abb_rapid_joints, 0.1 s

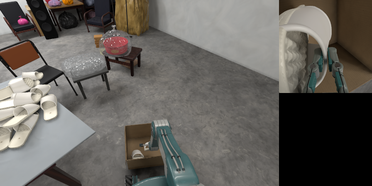R joints 0 109 68 0 -23 -90, 494 -2 318, 44 0 -90, 90 -1 44, 6. Base. Head -6 46. Camera 23 147 1484, 69 -7 -72, -10 -99 0
MoveAbsJ [0.3,109.2,67.9,0.1,-23.3,-89.6], vmax, fine, tool0;
g_MoveTo 6.3;
Set_base [0.0,0.0,0.0];
Set_head [-5.7,45.7];

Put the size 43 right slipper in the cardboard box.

MoveAbsJ [0.2,115.1,59.4,0.4,-21.0,-89.9], vmax, fine, tool0;
g_MoveTo 0.0;
Set_base [0.0,-0.2,0.0];
